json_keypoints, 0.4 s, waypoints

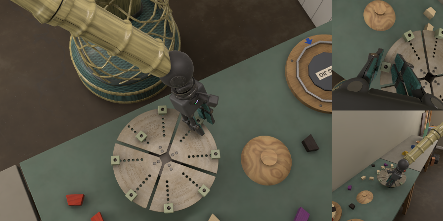R 744 -13 134, 39 17 -90, 40 -92 0, 32. Camera 1025 -251 1290, -29 14 -95, 42 91 0
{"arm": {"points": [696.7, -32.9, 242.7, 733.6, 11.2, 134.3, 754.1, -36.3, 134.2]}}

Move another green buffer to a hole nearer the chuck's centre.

{"arm": {"points": [696.7, -33.0, 246.3, 739.8, -3.5, 137.8, 747.7, -21.9, 137.8]}}
